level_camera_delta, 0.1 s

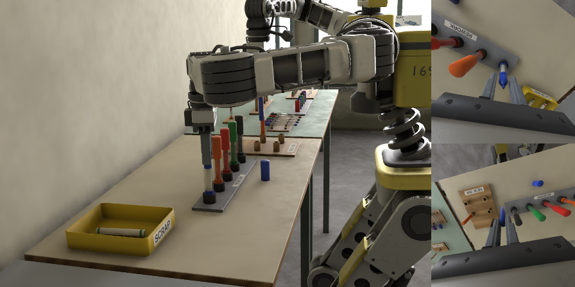R 115 234 1396, 0 100 0, -29 0 -96, 12. L -37 344 1086, 0 100 0, -5 0 -100, 27. Base. Camera 464, -1 28 96, 100 5 0

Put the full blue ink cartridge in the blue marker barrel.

R482490463500500500488 L500500500500555500500 B500500500
